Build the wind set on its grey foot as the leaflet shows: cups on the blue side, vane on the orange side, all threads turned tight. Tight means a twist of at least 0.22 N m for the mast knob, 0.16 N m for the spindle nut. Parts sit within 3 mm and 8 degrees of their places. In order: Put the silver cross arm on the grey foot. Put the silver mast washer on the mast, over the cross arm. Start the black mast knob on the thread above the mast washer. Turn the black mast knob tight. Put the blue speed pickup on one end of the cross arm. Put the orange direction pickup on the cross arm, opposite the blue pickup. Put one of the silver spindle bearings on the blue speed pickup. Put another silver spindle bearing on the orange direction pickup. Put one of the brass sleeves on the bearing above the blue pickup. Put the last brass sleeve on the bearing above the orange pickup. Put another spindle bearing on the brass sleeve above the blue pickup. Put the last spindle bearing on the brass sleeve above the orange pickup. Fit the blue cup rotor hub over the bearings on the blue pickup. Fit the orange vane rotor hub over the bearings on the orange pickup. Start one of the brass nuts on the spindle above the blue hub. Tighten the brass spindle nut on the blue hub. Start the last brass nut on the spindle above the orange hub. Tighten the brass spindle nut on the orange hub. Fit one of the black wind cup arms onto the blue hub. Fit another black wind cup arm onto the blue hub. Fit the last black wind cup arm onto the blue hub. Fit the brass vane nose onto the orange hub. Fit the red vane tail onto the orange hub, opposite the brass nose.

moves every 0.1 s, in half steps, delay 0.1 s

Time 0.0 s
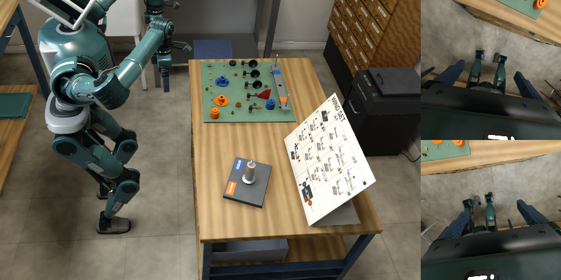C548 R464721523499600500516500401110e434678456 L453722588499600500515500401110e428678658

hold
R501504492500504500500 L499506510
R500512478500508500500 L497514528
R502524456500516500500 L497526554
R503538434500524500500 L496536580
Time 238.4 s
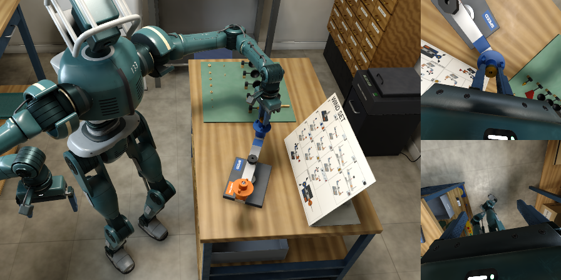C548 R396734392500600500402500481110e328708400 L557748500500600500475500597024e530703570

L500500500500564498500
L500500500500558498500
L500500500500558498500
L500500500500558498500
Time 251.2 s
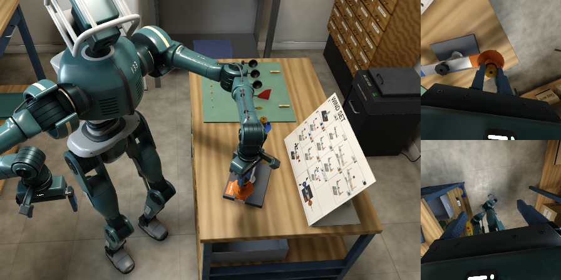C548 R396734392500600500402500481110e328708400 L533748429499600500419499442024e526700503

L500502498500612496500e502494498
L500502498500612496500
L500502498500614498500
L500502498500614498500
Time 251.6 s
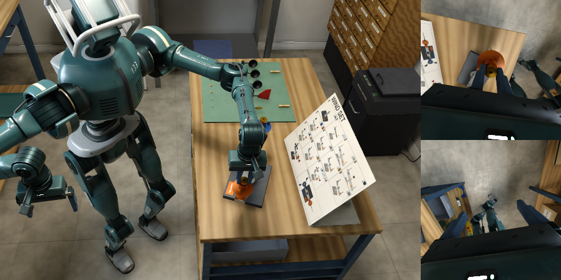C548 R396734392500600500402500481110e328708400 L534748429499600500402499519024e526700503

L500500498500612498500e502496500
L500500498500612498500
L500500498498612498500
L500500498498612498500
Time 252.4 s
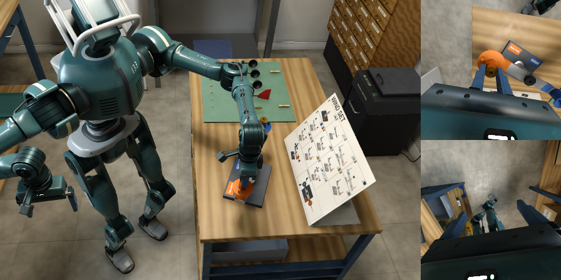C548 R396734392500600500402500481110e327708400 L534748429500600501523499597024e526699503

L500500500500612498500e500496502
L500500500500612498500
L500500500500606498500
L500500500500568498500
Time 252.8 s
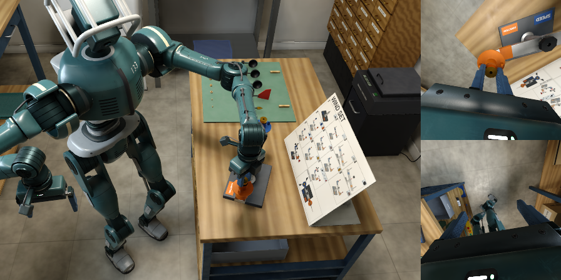C548 R396734392500600500402500481110e327708400 L534748429500600500586500551024e526699503

hold
L500500500500504498500
hold
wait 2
L500500500500500500511
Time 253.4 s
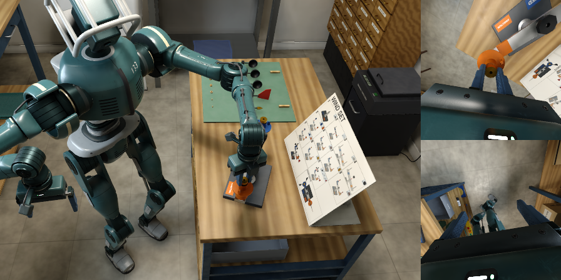C548 R396734392500600500402500481110e327708400 L534748429500600500591500541024e526699503

hold
hold
hold
L500500500500494500500
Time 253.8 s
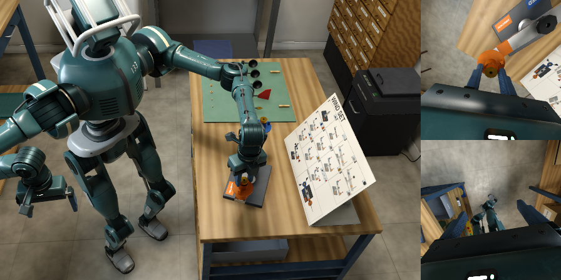C548 R396734392500600500402500481110e327708400 L533748429500600500591500541035e526699503

L500500500500456500500
L500500500500416500500e500498502
L500500500500396500500
L500500500500392502500
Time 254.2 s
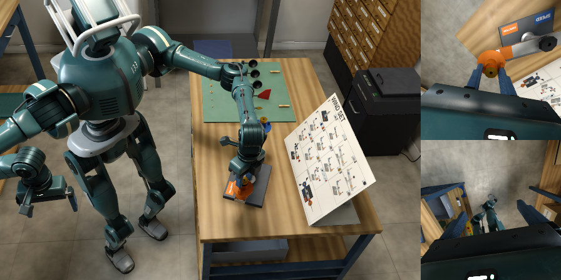C548 R396734392500600500402500481110e327707401 L534748429500600500561500579035e526699503

L500502500500392502500e502500500
Re502508498 L500500500500392500500
L500500500500390500500
L500500500500390502500e502502500
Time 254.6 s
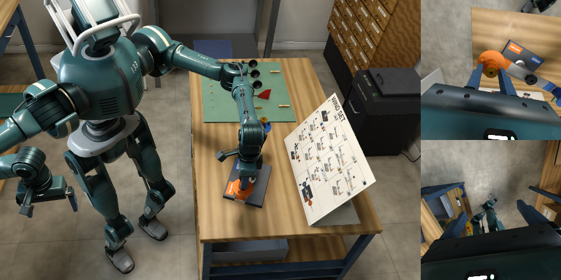C548 R396734392500600500402500481110e328709400 L533748429500600500487500599035e526699503

L500500500500392502500
L502500500500392500500
L500500500500390500500e502500500
L500500500500390502500
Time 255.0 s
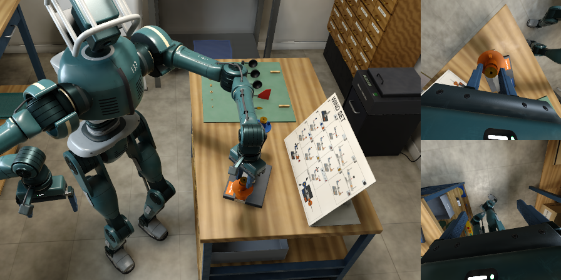C548 R396734392500600500402500481110e328708400 L533748429500600500420500561035e526699503

L500500500500392502500
L500500500500392502500e502500500
L500500500500392500500
L500500500500390500500
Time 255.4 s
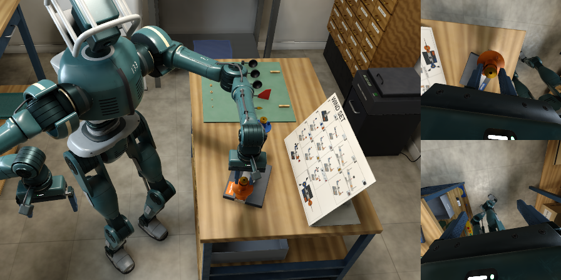C548 R396734392500600500402500481110e328709400 L534748429500600500401500487035e526700503

L500500500500390502500
L500500500498392502500e502498500
L500500500500392502500
L500500500500392500500
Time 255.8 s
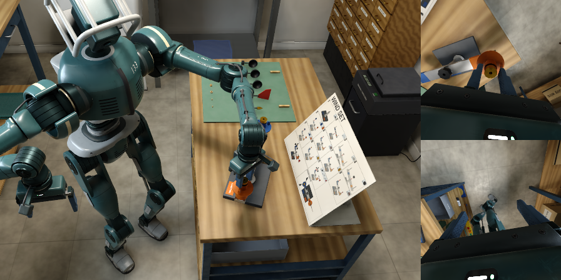C548 R396734392500600500402500481110e328708400 L534748429500600500439500421035e526700503

L500502500500392500500
L500500500500392502500e502498502
L500500500500390502500
L500498500500390500500
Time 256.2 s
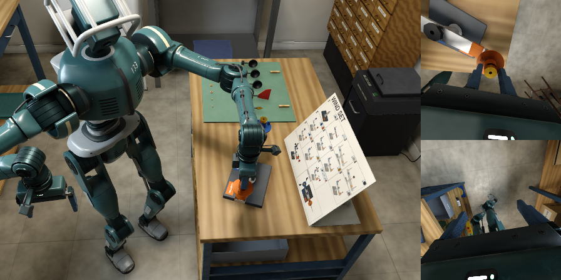C548 R396734392500600500402500481110e328709400 L534748429500600500513501401035e526700503

L498500500498392500500
L500500500498392502500
L502500500500390502500e500498502
L500500500500398502500
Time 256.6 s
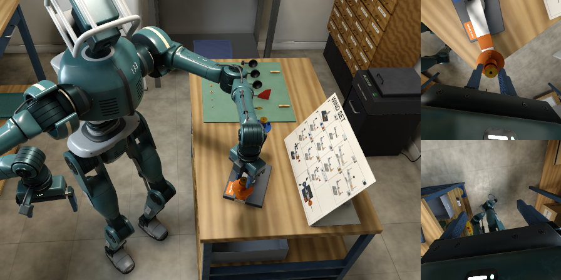C548 R396734392500600500402500481110e328709400 L534748429500600500580500439035e526701503

L500500500500434500500
hold
hold
hold
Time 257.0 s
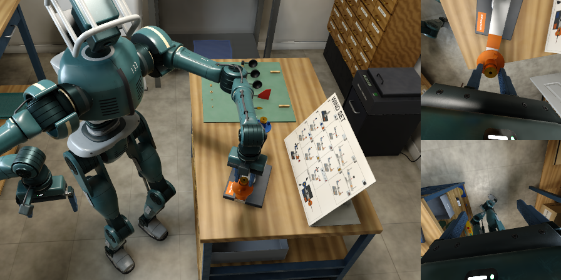C548 R396734392500600500402500481110e328709400 L534748429500600500594500465035e526701503

L500500500500500500465
hold
hold
hold
hold
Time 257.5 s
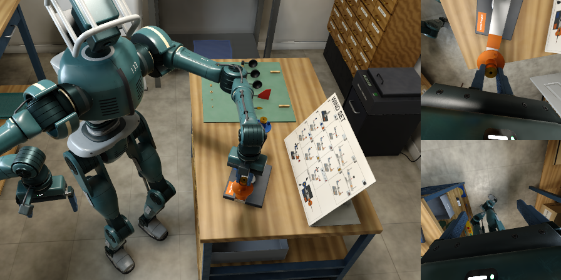C548 R396734392500600500402500481110e328709400 L533748429500600500594500465024e526701503

hold
L500500500500524500500
L500500500500566500500
L500500500500596498500
L500500500500608498500
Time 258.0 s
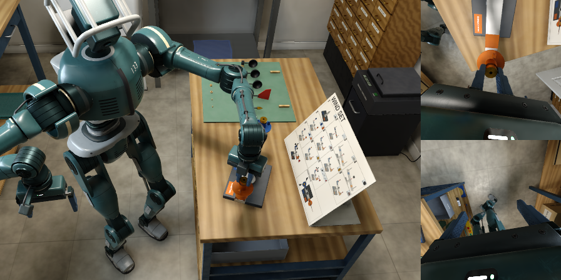C548 R396734392500600500402500481110e328709400 L533748429500600500579500439024e526701503

L500500500500610498500e502490500
L500500500500610498500
L500500500500608498500
L500500500500608498500
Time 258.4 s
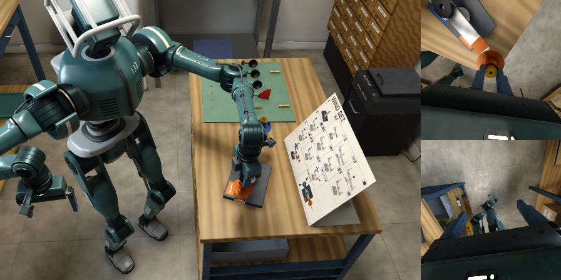C548 R396734392500600500402500481110e328709400 L533748429500600500512500401024e526700503

L500500498500610498500
L500500498500610498500e500494500
L500500500500608498500
L500500500500608498500
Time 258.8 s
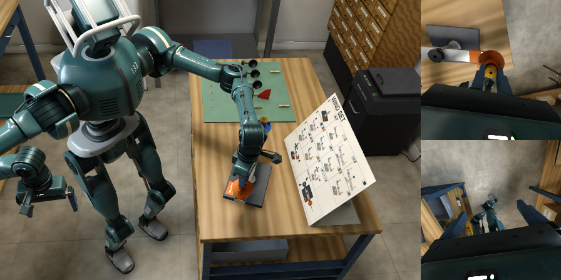C548 R396734392500600500402500481110e328709400 L533748429499600501439500421024e526700503

L500500500500610498500
L500498498498610498500e502496502
L500498498498608498500
L500498498498608498500
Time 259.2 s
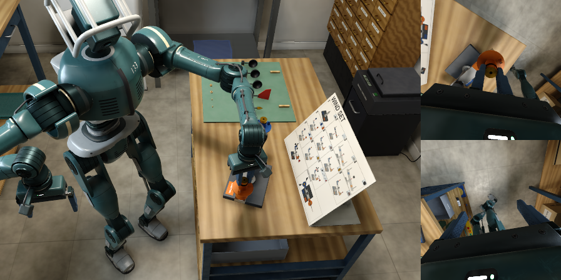C548 R396734392500600500402500481110e328709400 L533748429499600500401499488024e526700503

L500498498500610498500
L500498498500610498500e502494502
L500498500498610498500
L500498500498608498500
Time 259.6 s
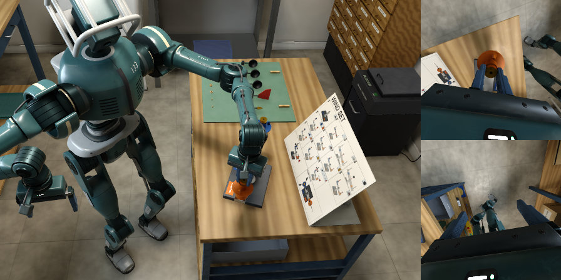C548 R396734392500600500402500481110e328708400 L533748429499600501421499562024e526699503

L500498498498608498500
L500498498498610498500e502494500
L500498498498610498500
L500498498498610498500
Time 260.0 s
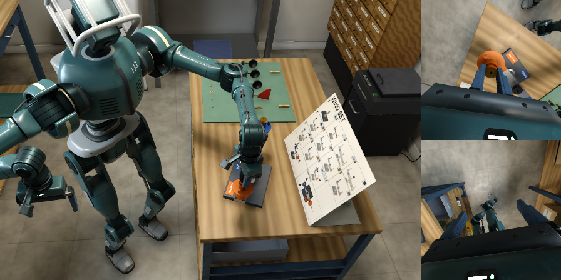C548 R396734392500600500402500481110e328708400 L533748429499600501488499599024e526699503

L500498498498608498500
L500498498498608498500
Re498500500 L500498498498610498500e502494504
L500498498498610498500
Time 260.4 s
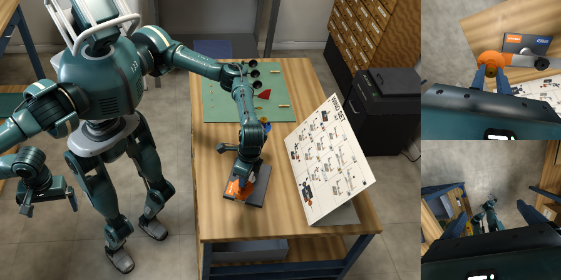C548 R396734392500600500402500481110e327708400 L533748429500600501562499579024e526699503

L500498500498586498500
L500498498498544500500
hold
hold
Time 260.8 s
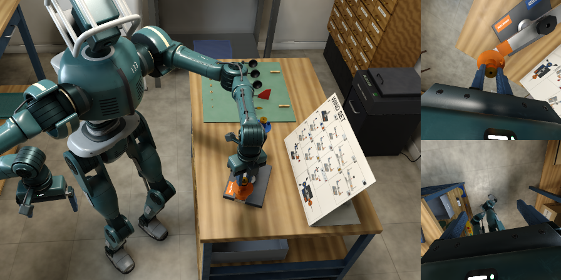C548 R396734392500600500402500481110e327708400 L534748429500600501592500540024e526699503

hold
hold
L500498500498498500511
hold
L500500500500500500500
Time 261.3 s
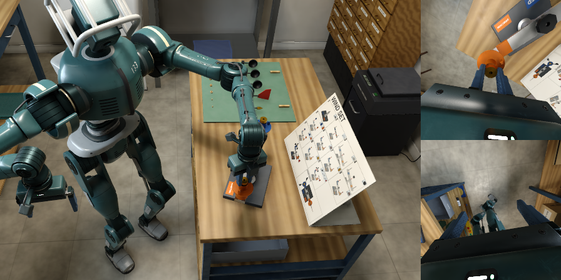C548 R396734392500600500402500481110e327708400 L533748429500600500591500540034e526699503

hold
L500502500500492500500
L500500500500456500500
L500500500500416500500e500498502
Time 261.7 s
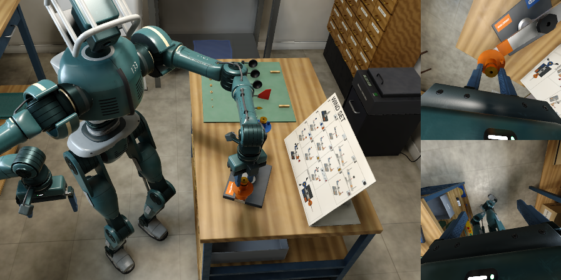C548 R396734392500600500402500481110e327708400 L534748428500600500589500545035e526699503

L500500500500396502500
L500500500500392502500
L500502502500390502500e502500500
Re502506498 L500500500500390500500
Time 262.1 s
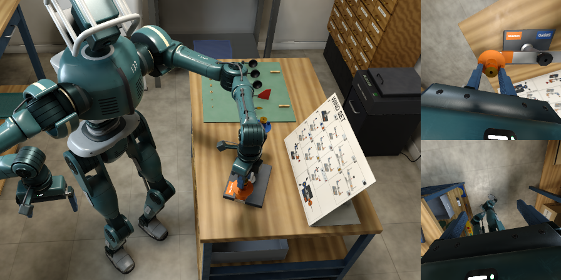C548 R396734392500600500402500481110e327708401 L533748428500600500536500593035e526699503

L500500500500392500500
L500500500500392502500e500502500
L500500500500392502500
L502500500500392502500
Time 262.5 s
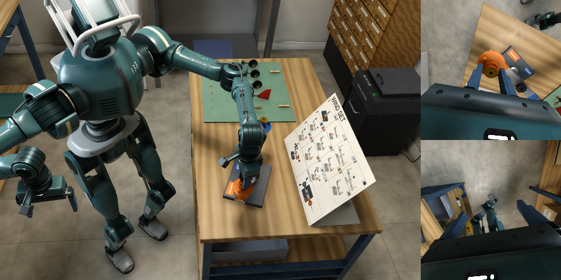C548 R396734391500600500402500481110e328708400 L533748429500600500459500591035e526699503

L500500500500392502500e502500500
L500500500500390500500
L500500500500390500500
L498500500500392502500e500502498
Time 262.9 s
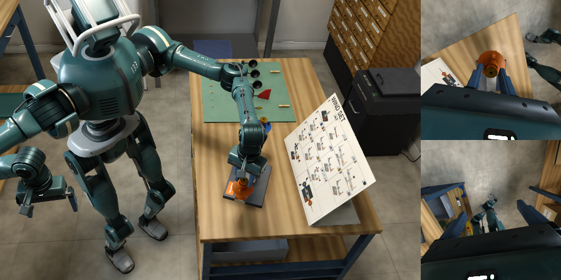C548 R396734392500600500402500481110e328708400 L534748429500600500407500536035e526700503

L500500500500392502500
L500500500500392502500
L500500500500390500500e500500500
L500500500500390500500
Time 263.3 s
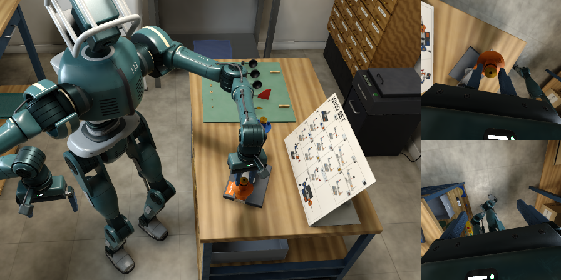C548 R396734392500600500402500481110e328708400 L533748428500600500409500459035e526700503

L500500500500392502500
L500500500498392502500e502502502
L500500500500392500500
L500500502500390500500
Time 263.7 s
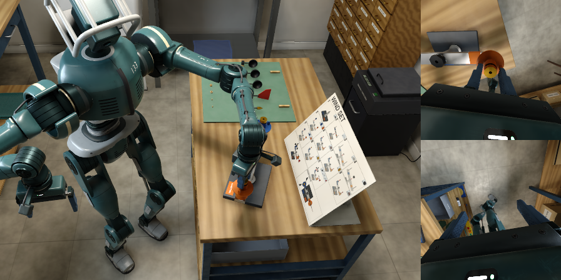C548 R396734392500600500402500481110e328708400 L534748428500600500464500407035e526700503

L500500500500390502500e500502502
L502500500498392502500
L500500500498392502500
L500502500500392502500e500502500
